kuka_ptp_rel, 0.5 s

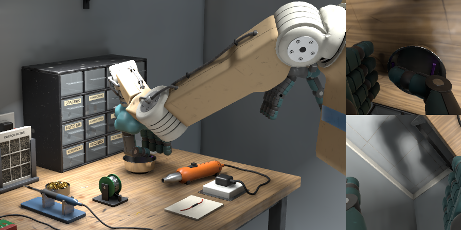R joints 68 -7 54 7 -115 -65, 644 2 170, 0 0 -100, 0 100 0, 156, tips 0 -96 181, 43 93 184, 14 93 184, -14 93 184, -43 93 184. L joints 30 46 67 57 -90 -54, 599 490 45, 22 -22 -95, -64 70 -31, 24, tips 0 -11 167, 43 -60 184, 14 -60 184, -14 -60 184, -43 -60 184. Torso joints 474. Camera -1039 670 556, 96 -16 -23, -16 -99 2

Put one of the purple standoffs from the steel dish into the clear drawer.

L: PTP_REL {A1 -1.08, A2 0.77, A3 0.34, A4 2.85, A5 1.96, A6 -0.56}
L: GRIP(24.0)
